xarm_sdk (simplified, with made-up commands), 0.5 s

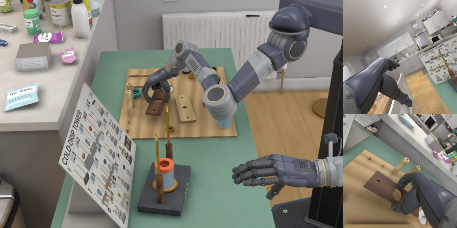R 182 -667 64, 0 0 -100, 35 -94 0, 54, tips 15 12 125, 24 81 125, 6 81 125, -10 40 58, -21 40 53. L 712 -67 289, 26 -68 -69, -43 56 -71, 96, tips 15 12 123, 21 -106 124, 4 -106 125, -13 -107 122, -28 -104 102. Base. Camera 1501 203 1013, -72 -44 -54, -50 86 -3
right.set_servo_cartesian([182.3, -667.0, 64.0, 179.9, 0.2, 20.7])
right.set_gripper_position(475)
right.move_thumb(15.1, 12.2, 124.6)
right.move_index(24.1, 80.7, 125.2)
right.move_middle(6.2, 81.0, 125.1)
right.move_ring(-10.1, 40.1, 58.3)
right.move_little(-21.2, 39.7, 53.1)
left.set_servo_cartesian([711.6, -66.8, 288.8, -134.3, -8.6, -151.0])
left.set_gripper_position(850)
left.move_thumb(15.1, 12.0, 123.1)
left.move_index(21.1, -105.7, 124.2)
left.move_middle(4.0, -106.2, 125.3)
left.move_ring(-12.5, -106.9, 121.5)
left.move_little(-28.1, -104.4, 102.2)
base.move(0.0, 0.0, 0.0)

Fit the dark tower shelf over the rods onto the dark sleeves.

right.set_servo_cartesian([192.0, -663.7, 72.3, 180.0, 0.1, 20.8])
right.set_gripper_position(345)
right.move_thumb(15.1, 24.2, 123.6)
right.move_index(23.3, 75.1, 125.0)
right.move_middle(6.1, 76.4, 124.2)
right.move_ring(-9.9, 43.0, 55.7)
right.move_little(-21.5, 41.6, 50.5)
left.set_servo_cartesian([711.7, -67.1, 288.6, -134.3, -8.6, -151.0])
base.move(0.1, 0.1, 0.0)
